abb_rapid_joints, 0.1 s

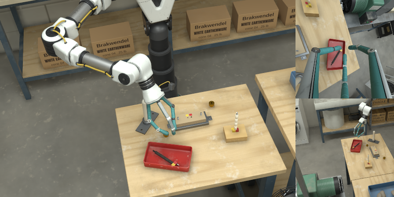R joints 86 51 -89 96 -106 57 -82, 664 -137 182, 50 25 -83, 62 -77 14, 28, tips 0 -20 199, 18 10 199, -17 10 199. Torso joints 432. Camera 1693 -391 1519, -67 12 -73, 26 96 -8
MoveAbsJ [86.3,50.7,-88.7,96.1,-105.7,56.6,-82.0], vmax, fine, tool0;
g_MoveTo 27.5;
Set_thumb [0.0,-19.9,199.2];
Set_index [17.8,10.4,199.2];
Set_middle [-17.2,10.1,199.2];
Set_torso [432.3];

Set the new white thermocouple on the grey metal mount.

MoveAbsJ [88.7,41.2,-88.4,93.4,-108.4,67.3,-59.8], vmax, fine, tool0;
Set_thumb [0.0,-20.2,198.9];
Set_index [17.8,10.5,199.1];
Set_middle [-17.5,10.3,199.3];
